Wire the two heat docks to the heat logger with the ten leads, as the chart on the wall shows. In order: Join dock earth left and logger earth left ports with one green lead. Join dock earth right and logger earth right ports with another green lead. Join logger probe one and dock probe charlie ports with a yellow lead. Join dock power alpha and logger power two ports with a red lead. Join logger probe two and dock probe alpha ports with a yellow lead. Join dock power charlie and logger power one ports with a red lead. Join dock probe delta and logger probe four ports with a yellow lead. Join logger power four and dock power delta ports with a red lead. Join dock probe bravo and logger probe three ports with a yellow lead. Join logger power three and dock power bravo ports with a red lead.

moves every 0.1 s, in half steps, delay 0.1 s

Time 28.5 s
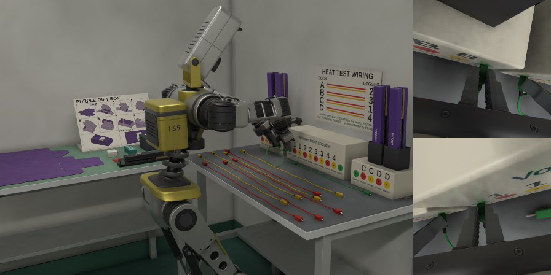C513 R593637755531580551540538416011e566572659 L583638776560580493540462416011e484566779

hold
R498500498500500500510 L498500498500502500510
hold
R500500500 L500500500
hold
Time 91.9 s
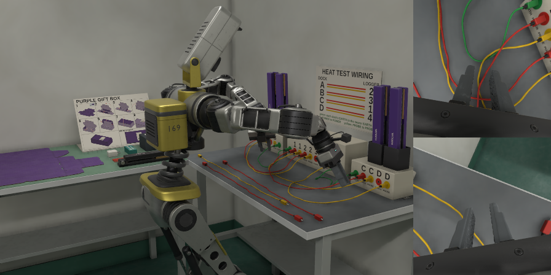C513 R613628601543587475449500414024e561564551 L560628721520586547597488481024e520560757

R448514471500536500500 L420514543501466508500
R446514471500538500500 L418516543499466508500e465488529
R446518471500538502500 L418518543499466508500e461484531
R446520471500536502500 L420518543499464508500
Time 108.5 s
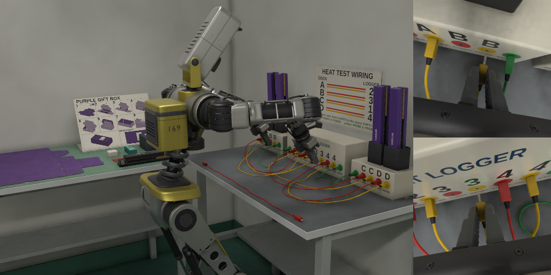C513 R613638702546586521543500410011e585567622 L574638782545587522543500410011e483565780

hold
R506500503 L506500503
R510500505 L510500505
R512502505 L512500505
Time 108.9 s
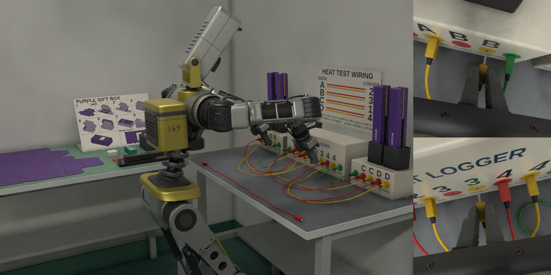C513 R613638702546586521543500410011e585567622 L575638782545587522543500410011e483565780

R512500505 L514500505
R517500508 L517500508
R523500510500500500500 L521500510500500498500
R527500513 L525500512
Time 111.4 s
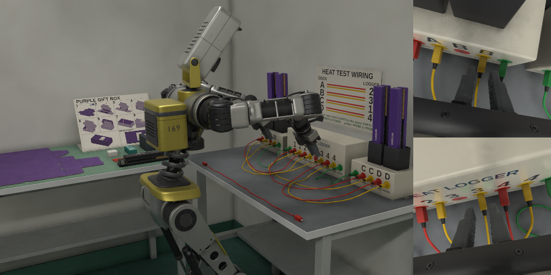C513 R613630702545587522543500410021e585563621 L575630782546586522543500410021e482563780

R498494498
hold
L500502500
Re500492504 L498500500e502492498
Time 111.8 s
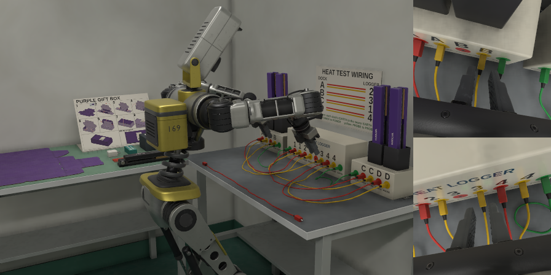C513 R612628702545587522543500410021e585562620 L574628781546586522543500410021e480562780

R500490500e500482504 L500490500e502482498
R500474500e500472502 L502474500e502472500
R500458500e500460502 L500460500e502460500
R500452500e500454500 L498452500e500454500
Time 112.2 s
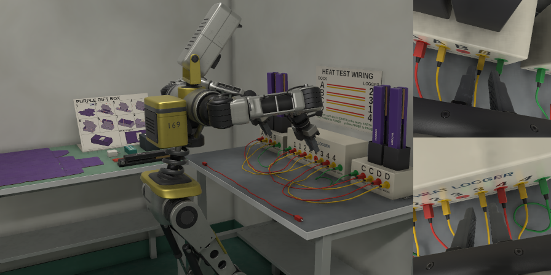C513 R612623702545587522543500410021e585556620 L574623782546586522543500410021e480556780

R500448500e500452500 L500448500e500452500
R500450500e500452500 L500450500e500454500
R500460500e500456502 L500460500e502458500
R500476500e500470502 L500476500e502468500
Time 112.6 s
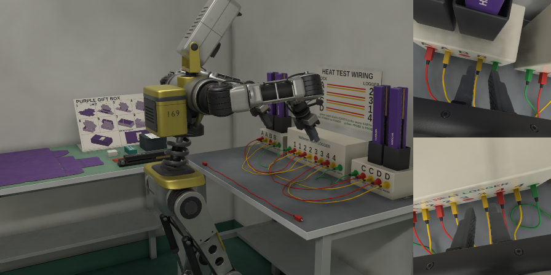C513 R612613702545587522543500410021e585547620 L574613781546586522543500410021e480548780

hold
hold
R500500500
hold
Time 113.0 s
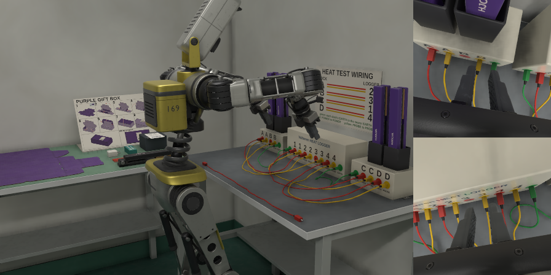C513 R612611702545587522543500410021e585544620 L574611781546586522543500410021e480545780

hold
R491506471500512500503 L481504490500488500503
R479512442500522500500 L460512478500478500500
R471516419500530498500 L447516469500470500500
R466518408498536500500 L439520466500464500500
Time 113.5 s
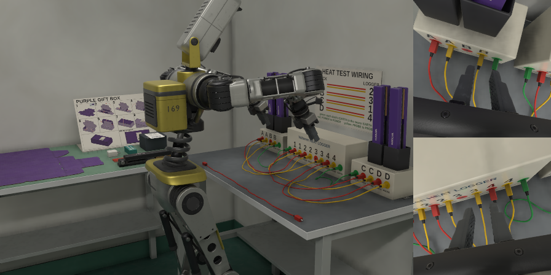C513 R610612696546587518536500407024e586544617 L570612779544586525550500414024e478545780

R465520404498538500500 L437520466500462500500
R465520404500538500500 L437520466500462500500
R465522404500538500500 L437518464500462502500
R465520404500538500500 L435520464500462502500
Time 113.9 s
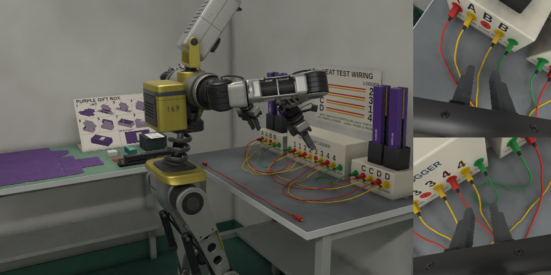C513 R602616675550586505509500400024e587544606 L556617772535586536572500431024e475547781

R465518404500538502500 L437520464498464500500
R467520405498538502500 L437520464498462500500e508506499
R467520405498538500500 L437518464500462500500
R465520404500538500500 L437518464500462500500
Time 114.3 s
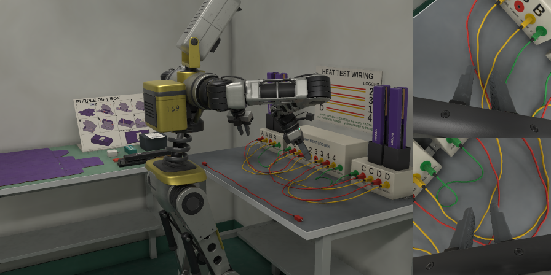C513 R595621654549587490480500402024e586547595 L542621764524587544589500453024e476549781

R465518404500538500500 L435520464500462502500
R465520404498536500500 L435520464500462502500
R465520404498536502500 L437520464500462500500
R465520406500538500500e474510437 L437520466500462500500
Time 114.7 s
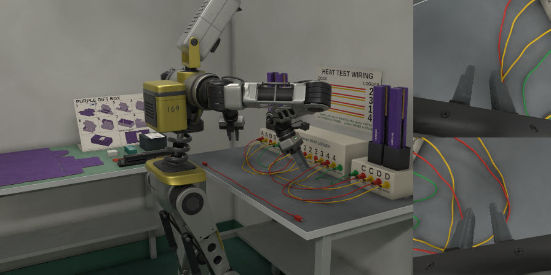C513 R587625633545586477454500411024e582551582 L528625756510587549598500480024e479553781

R465522404500538500500e468506435 L437522464500464500500
R467522405500538500500e460508430 L435522464500464500500
R467522405498538500500 L435522464498462500500
R465522406498536502500 L437522464498462500500
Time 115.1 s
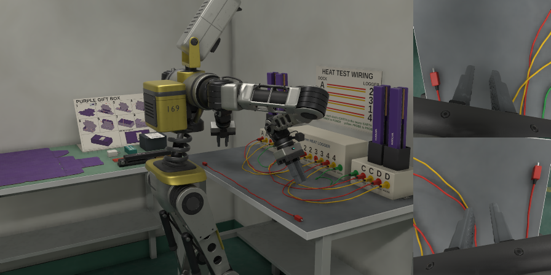C513 R579630609535587464428500431024e572553563 L512630747494586550599500511024e482560779

R466524412500534502500e436516428 L441524466500464502500e513524493
R469524419500532500500 L445526469500468502500e509526493
R476522432498526500500 L454524476500474500500
R483518450500520500500 L465518483500480500500
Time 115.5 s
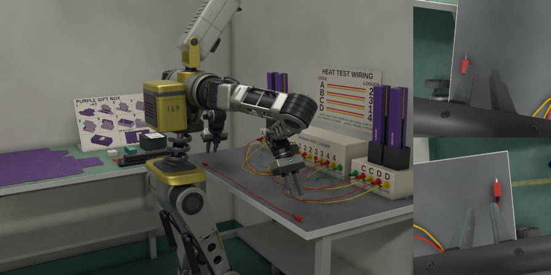C513 R572635592525587457414500449024e562555551 L501635741483587547594500534024e484565778

R490510473500512500500 L483510490500488500500
R497504492
L500502500
hold
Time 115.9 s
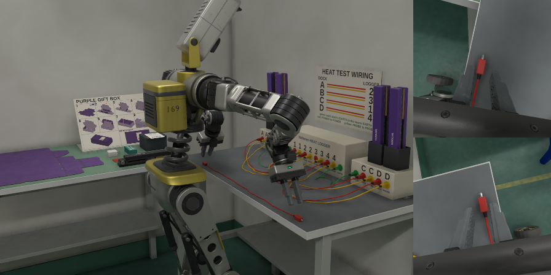C513 R570637586521587455409500458024e556555547 L496637738479587545590500543024e483568777

R500502500
R503510494 L497510506
R505520488 L495522512500498500500
R505528488 L495530514
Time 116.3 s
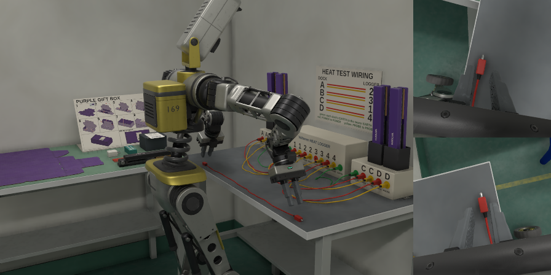C513 R570638585521587455409500458024e557555547 L496638739479587545590500543024e483568778

R505534490e500514502 L495532512
R505532492 L497530508
R503528494 L498528504
R502520500 L498522502500498500500
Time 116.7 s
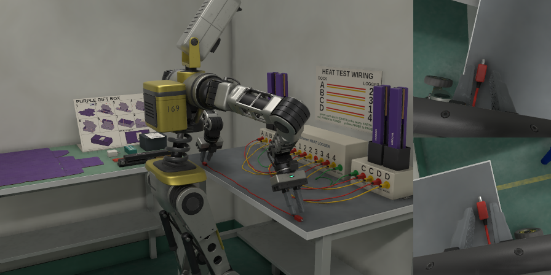C513 R571645583521587454409499458024e557558548 L495645741478587545590500544024e480570778

R500516500 L500516500
hold
L500502500
R500500500500498500476 L500500500500500500476
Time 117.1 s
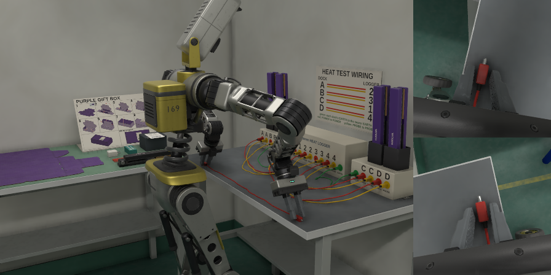C513 R571649583521587454409500458024e558559549 L495649741478587545590500545024e481572777

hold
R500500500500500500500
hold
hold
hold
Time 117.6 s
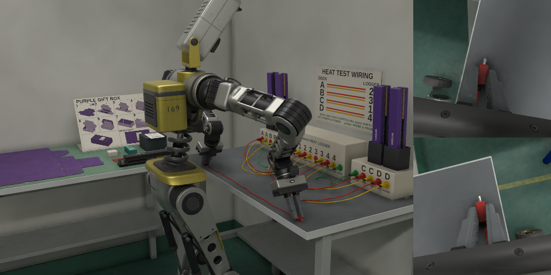C513 R571649583521587455410500457013e558559549 L495649741478587545590500545013e481572777

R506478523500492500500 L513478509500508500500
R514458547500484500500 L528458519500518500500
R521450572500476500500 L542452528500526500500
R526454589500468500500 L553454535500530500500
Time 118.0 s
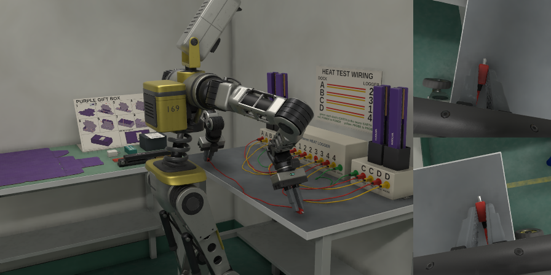C513 R573643589525587457413500450013e560559550 L499643744482587547593500536013e480568778

R529460599500466500500 L559458538500534500500
R529466601500464500500e561498574 L559466538500536500500
R529470601500464500500 L559472540500536500500
R529474603500464500500 L559474540500538500500e485464507
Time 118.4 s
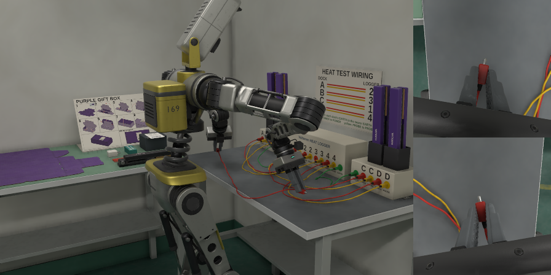C513 R579634611536586465430500429013e572560563 L512634752494587549599500511013e478560780

R528478605500464500500 L561476540500538500500
R528480605500464500500 L561478540500538500500
R526482605502462500500 L559482538500538500500
R524484605502462500500 L557484537500536500500
